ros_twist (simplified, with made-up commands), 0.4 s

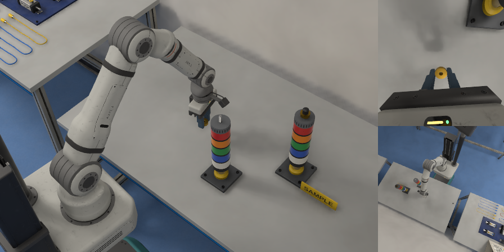R 557 16 824, 0 0 -100, -96 -27 0, 29. Base. Camera -240 -897 2194, 41 51 -75, 74 -67 -6

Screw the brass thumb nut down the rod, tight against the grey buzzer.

twist: {linear: {x: -0.064, y: -0.080, z: 0.206}, angular: {x: 0.00, y: -0.01, z: 0.02}}
gripper: {position: 0.017}
cmd_vel: {linear: {x: 0.000, y: 0.000}, angular: {z: 0.000}}
